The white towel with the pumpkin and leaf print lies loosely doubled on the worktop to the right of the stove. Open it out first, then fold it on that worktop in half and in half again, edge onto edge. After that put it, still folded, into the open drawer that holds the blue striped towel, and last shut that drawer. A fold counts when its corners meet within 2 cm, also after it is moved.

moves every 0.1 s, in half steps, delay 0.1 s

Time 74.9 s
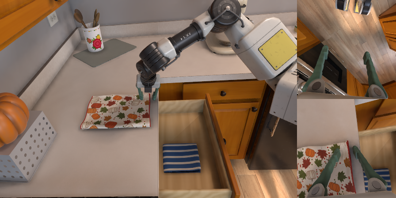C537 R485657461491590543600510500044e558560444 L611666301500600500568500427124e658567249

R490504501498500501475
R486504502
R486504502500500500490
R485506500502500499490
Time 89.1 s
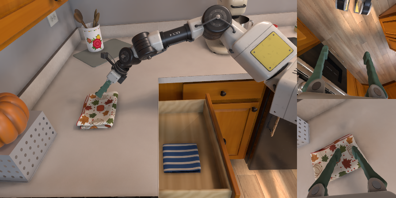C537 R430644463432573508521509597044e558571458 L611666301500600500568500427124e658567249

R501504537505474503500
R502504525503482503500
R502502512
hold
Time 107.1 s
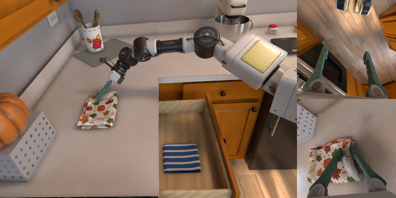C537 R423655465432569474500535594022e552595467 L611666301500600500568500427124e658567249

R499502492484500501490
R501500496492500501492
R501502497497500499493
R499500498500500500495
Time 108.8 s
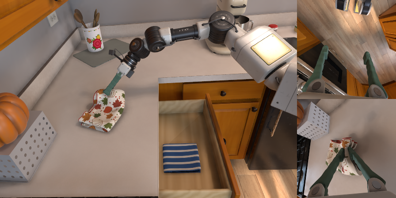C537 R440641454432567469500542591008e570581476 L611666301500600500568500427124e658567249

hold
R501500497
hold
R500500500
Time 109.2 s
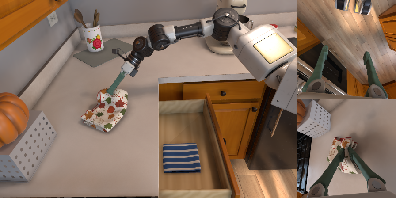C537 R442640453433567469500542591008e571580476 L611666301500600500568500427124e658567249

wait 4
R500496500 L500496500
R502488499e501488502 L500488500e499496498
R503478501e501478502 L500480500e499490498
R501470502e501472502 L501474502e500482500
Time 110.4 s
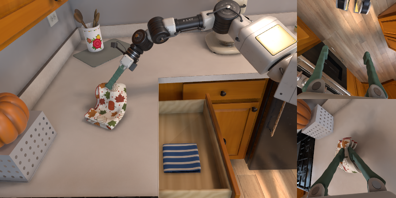C537 R442630453433567468500543590008e572568477 L611656302500600499568500427124e659559249

R500446500e500454500 L500448500e508458504
R500452500e501458502 L500454500e508460504
R500460500e501462502 L500460500e505462503
R499460498e501462502 L500460500e505464503
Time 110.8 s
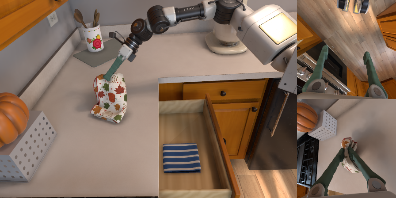C537 R442620453433567468500543590008e572561477 L611646302500600499568500427124e660552250

R500458500e501462502 L500458500e505462503
R500458500e501462502 L500460500e505462503
R500458500e501460502 L499458498e505462503
R500456500e501460502 L499456498e505460503
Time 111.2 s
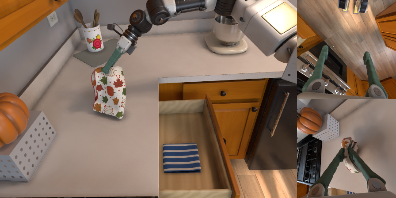C537 R442610453433567468500543590008e572550477 L611636302500600499568500427124e661542251

R500454500e501458502 L500454500e506458504
R500456500e501460502 L500458500e506460504
R500456500e500460500 L500456500e506460504
R500458500e501462502 L500458500e506462504
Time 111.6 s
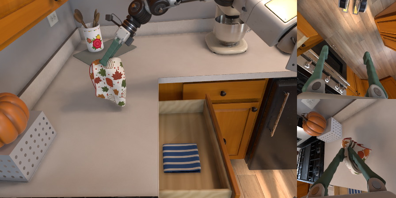C537 R442601453433567468500543590008e572542477 L611626301500600499568500427124e662533252

R500458500e501462502 L498460501e505462503
R502458499e501460502 L500458500e505460503
R500456500e501460502 L500458500e506458504
R500454500e501460502 L500458500e506458504
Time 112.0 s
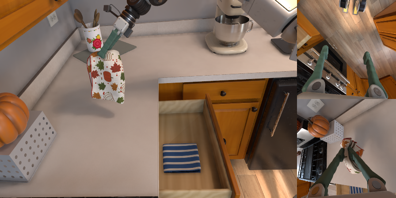C537 R442591453433567468500543590008e572533478 L611617301500600499568500427124e663524253

R500456500e501460502 L500458500e506458504
R500456500e501458502 L500456500e506458504
R500458500e501458504 L500456500e506458504
R500454500498500501500e501458504 L500456500e508456506
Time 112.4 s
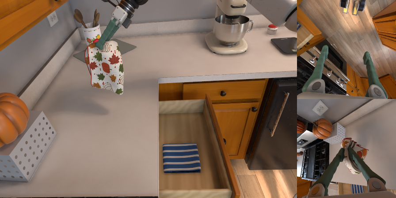C537 R442583453433567468500543590008e572526478 L611609301500600499568500427124e664517254

R500454500e501458504 L500454500e509454508
R502458499e501458504 L501456502e509456508
R500458500e501458504 L500458500e509456508
R500460500e499460504 L500460500e509458508
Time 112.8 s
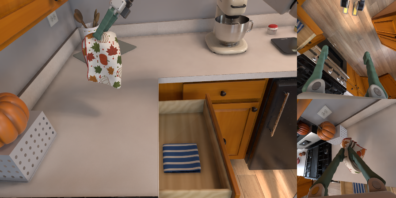C537 R442572453433567468500543590008e572515479 L611598302500600499568500427124e666505256

R500458500e499460504 L500460500e509458508
R500464500e499460504 L500464500e509460510
R500472500e497464505 L500472500e507462510
R500480500500500500500e497472503 L500480500e507472508
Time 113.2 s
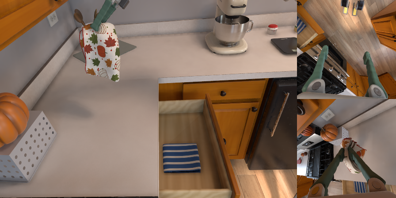C537 R442564453433567468500543590008e572506480 L611590301500600499568500427124e668496259

R500490500502500499500e498484501 L501490502e503486503
R499502498e495496497 L500500500502500499500
Re497498499
hold
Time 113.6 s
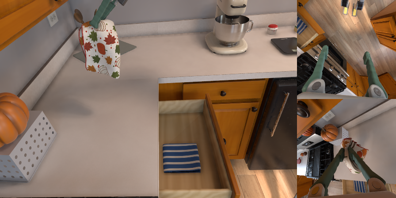C537 R442563453433567469500542591008e571504479 L611589301500600500568500427124e668495259

hold
hold
hold
L500498500
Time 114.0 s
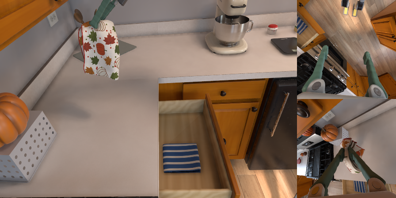C537 R442563453433567468500542591008e571504479 L611588301500600500568500427124e668495259

hold
hold
hold
hold
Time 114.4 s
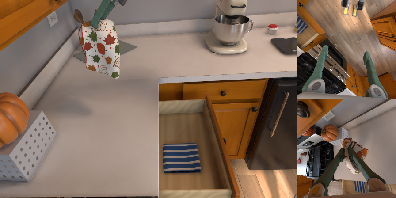C537 R442563453433567468500542591008e571504479 L611588301500600500568500427124e668495259

hold
hold
hold
R516508484
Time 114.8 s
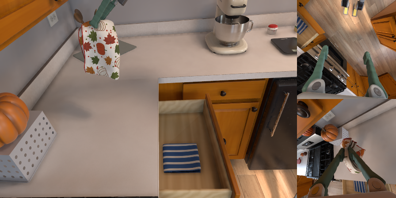C537 R442563453433567468500542591008e571504479 L611588301500600500568500427124e668495259

R532520469499500498500
R552532452
R567540441
R573546433499498498500
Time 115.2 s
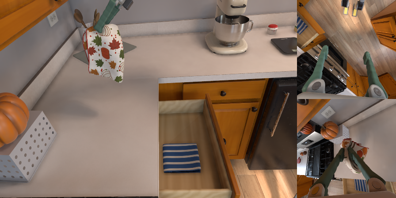C537 R450568445433567469500542591008e577504485 L611588301500600500568500427124e668495259

R572546431
R570548431 L500500500
R571546433
R572544431499498496500
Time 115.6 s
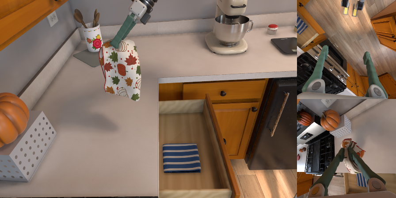C537 R463577432434568468500542591008e581504488 L611588301500600500568500427124e668495259

R574540428
R572532424
R572524422
R572522422499500498500
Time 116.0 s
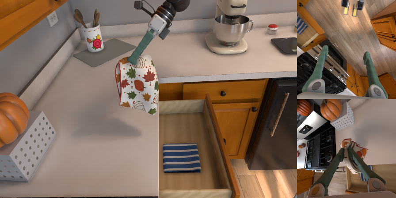C537 R480586414435568468500542591008e581504488 L611588301500600500568500427124e668495259

R571522421
R571520419499500498500
R567520422
R557518436499500498500
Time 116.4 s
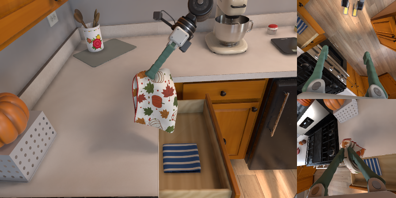C537 R496591396435569468501543591008e574509484 L611588301500600500568500427124e668495259

R545514450e464522474
R537510457e465518469
R535512459e464520467
R531520465499500498500e469502464
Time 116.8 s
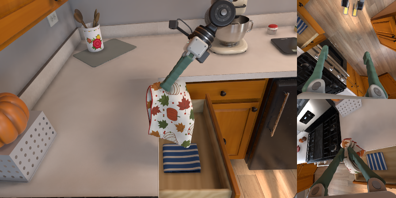C537 R505594385435569468501542591008e566514478 L611588301500600500568500427124e668495259

R524528471e478462450
R522530470e480444437
R524538469498500501500e474452426
R522554472
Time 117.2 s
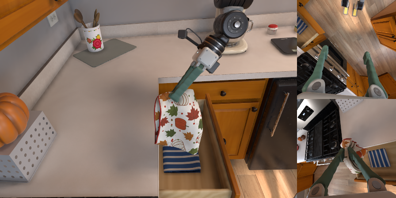C537 R510600379435569469502542591008e560504465 L611588301500600500568500427124e668495259

R519562475499500498500
R513556481499502498500
R510538486
R506518492
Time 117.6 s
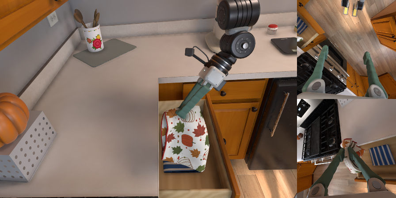C537 R514612374435570470503542591008e553506453 L611588301500600500568500427124e668495259

hold
hold
R501500502
hold
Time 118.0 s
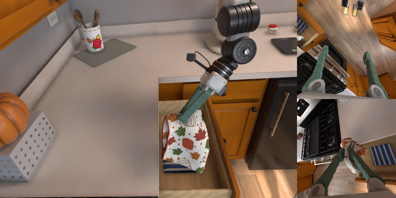C537 R514613373435570469503542590008e553506453 L611588301500600500568500427124e668495259

hold
hold
hold
hold
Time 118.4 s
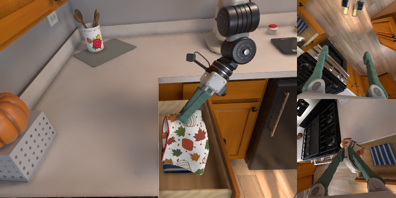C537 R514614373435570470503542591008e553506453 L611588301500600500568500427124e668495259

hold
hold
hold
hold
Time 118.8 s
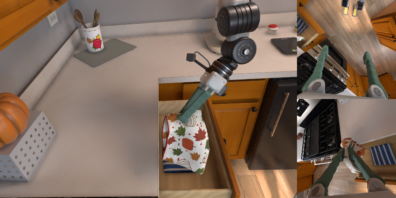C537 R514614373435570470503542591008e553506453 L611588301500600500568500427124e668495259

hold
hold
hold
hold
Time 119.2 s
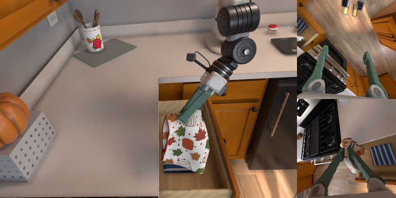C537 R514613373435570470503542591008e553506453 L611588301500600500568500427124e668495259

hold
hold
hold
hold
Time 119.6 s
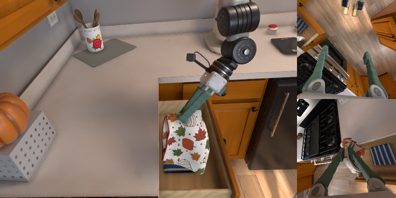C537 R514613373435570470503542591008e553506453 L611588301500600500568500427124e668495259

hold
hold
hold
hold
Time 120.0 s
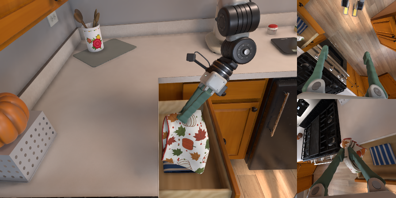C537 R514613373435570470503542591008e553506453 L611588301500600500568500427124e668495259

hold
Re500508506
Re497526518
Re497534522
